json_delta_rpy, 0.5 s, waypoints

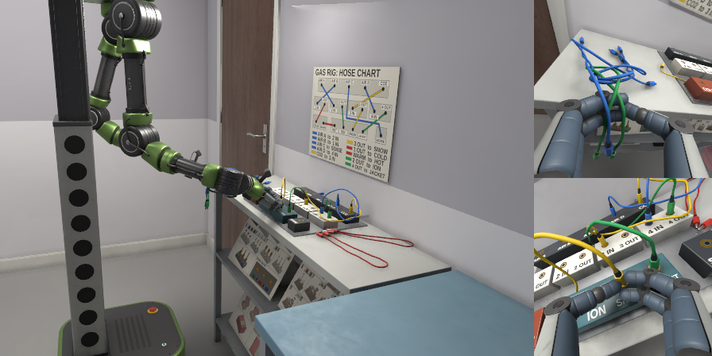R 514 -407 902, 83 -11 -54, -26 -94 -21, 0, tips 0 -10 130, 12 10 130, -12 2 127. L 426 39 890, 90 -17 -40, -10 -98 19, 0, tips 0 4 129, 12 -2 131, -12 -3 130. Base. Camera -108 -1627 1334, 41 88 -24, 91 -41 3

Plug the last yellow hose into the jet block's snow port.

{"right": {"position": {"x": 0.0, "y": 0.0, "z": -2.0}, "rotation": {"roll": 0.1, "pitch": 0.2, "yaw": 0.0}, "thumb": {"thumb_x": 0.0, "thumb_y": 6.5, "thumb_z": -2.9}, "index": {"index_x": 0.0, "index_y": -11.8, "index_z": -7.7}, "middle": {"middle_x": 0.0, "middle_y": 0.2, "middle_z": -0.5}}, "left": {"position": {"x": 0.5, "y": 0.2, "z": -0.2}, "rotation": {"roll": 0.0, "pitch": -0.2, "yaw": -0.2}, "thumb": {"thumb_x": 0.0, "thumb_y": -6.2, "thumb_z": -4.1}, "index": {"index_x": 0.0, "index_y": 5.6, "index_z": -3.4}, "middle": {"middle_x": 0.0, "middle_y": 5.4, "middle_z": -2.6}}, "base": {"forward": -0.1, "left": 0.0, "turn_left": 0.0}}
